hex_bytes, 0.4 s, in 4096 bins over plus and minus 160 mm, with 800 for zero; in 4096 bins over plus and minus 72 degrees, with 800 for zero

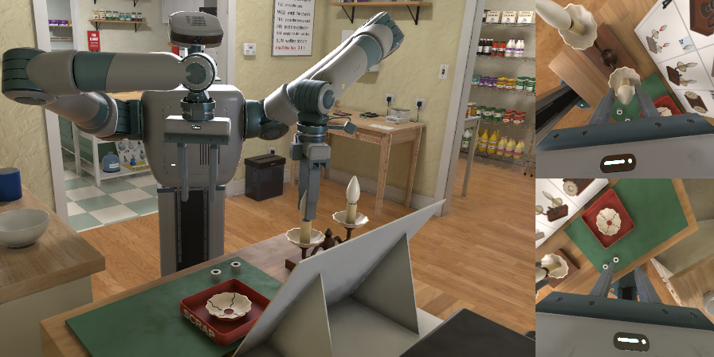R -135 344 924, 0 100 0, -100 0 1, 46. L 106 394 989, 0 100 0, 21 0 -98, 47. Base. Camera 1473, 1 31 95, 100 -4 0

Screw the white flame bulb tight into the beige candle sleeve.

800800800800800800A318058057FD8027FF801C29800800800
